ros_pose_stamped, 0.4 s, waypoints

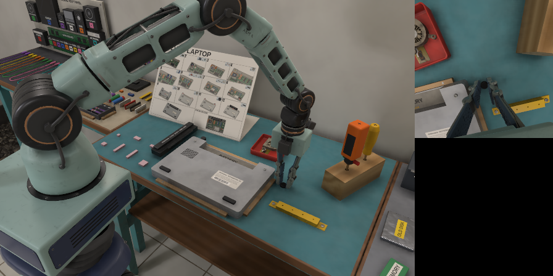R 508 -321 23, 0 0 -100, -12 -99 0, 19. Base. Camera -277 -503 709, 72 41 -56, 49 -87 -2
pose: {position: {x: 0.5080, y: -0.3206, z: 0.0230}, orientation: {x: -0.998, y: 0.058, z: -0.001, w: 0.000}}
gripper: {position: 0.0189}
base: {forward: 0.0000, left: 0.0000, turn_left: 0.000}

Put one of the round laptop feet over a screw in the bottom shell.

pose: {position: {x: 0.5098, y: -0.3138, z: 0.0558}, orientation: {x: -0.998, y: 0.058, z: -0.001, w: 0.000}}
gripper: {position: 0.0131}
base: {forward: 0.0000, left: -0.0001, turn_left: 0.000}
